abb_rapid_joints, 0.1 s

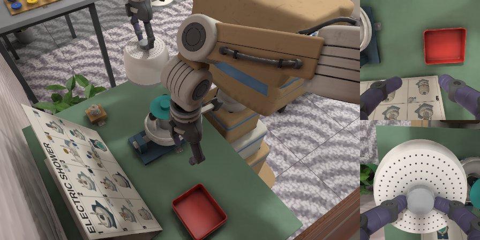R joints 144 26 -101 130 -67 43 109, 262 -171 282, 1 0 -100, 0 100 0, 28, tips 0 -22 145, 0 23 146. L joints 137 23 -116 107 -72 37 79, 368 204 258, 0 0 -100, 1 100 0, 44, tips 0 31 146, 0 -30 147. Torso joints 462. Base. Camera 565 477 831, -33 -49 -80, -83 56 0
T_ROB_R: MoveAbsJ [143.8,26.0,-101.0,130.3,-66.7,42.6,109.0], vmax, fine, tool0;
T_ROB_R: g_MoveTo 28.3;
T_ROB_R: Set_thumb [0.0,-22.2,144.9];
T_ROB_R: Set_index [0.0,22.7,145.6];
T_ROB_L: MoveAbsJ [137.0,23.4,-116.4,106.9,-71.6,37.3,79.4], vmax, fine, tool0;
T_ROB_L: g_MoveTo 43.7;
T_ROB_L: Set_thumb [0.0,30.6,146.0];
T_ROB_L: Set_index [0.0,-29.7,146.5];
Set_torso [461.9];
Set_base [0.0,0.0,0.0];

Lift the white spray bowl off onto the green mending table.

T_ROB_R: MoveAbsJ [137.4,26.9,-104.1,137.0,-64.4,32.3,112.5], vmax, fine, tool0;
T_ROB_R: g_MoveTo 13.3;
T_ROB_R: Set_thumb [0.0,11.9,126.9];
T_ROB_R: Set_index [0.0,-26.4,114.6];
T_ROB_L: MoveAbsJ [136.9,23.4,-116.5,106.8,-71.5,37.3,79.4], vmax, fine, tool0;
T_ROB_L: g_MoveTo 44.2;
T_ROB_L: Set_thumb [0.0,30.9,146.3];
T_ROB_L: Set_index [0.0,-30.1,146.6];
